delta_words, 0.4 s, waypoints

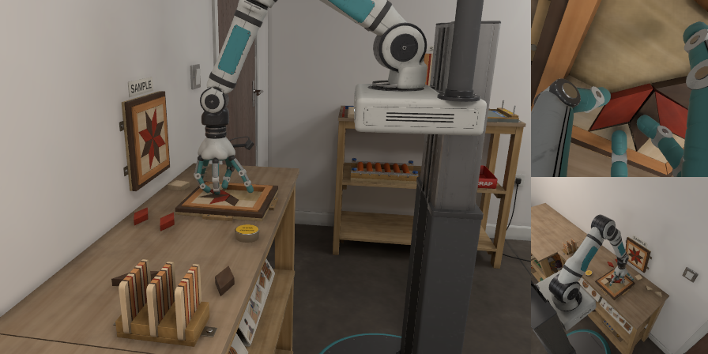R -139 426 1268, 0 100 -1, -57 0 -82, 42, tips 0 -29 147, 94 -31 143, 17 23 147, -17 23 147, -99 -32 141. Base. Camera 465, 0 30 95, 100 0 0

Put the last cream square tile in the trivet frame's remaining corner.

R up 23 open 1t500499500i513496491m500500500r499500500l490497492 B500500500
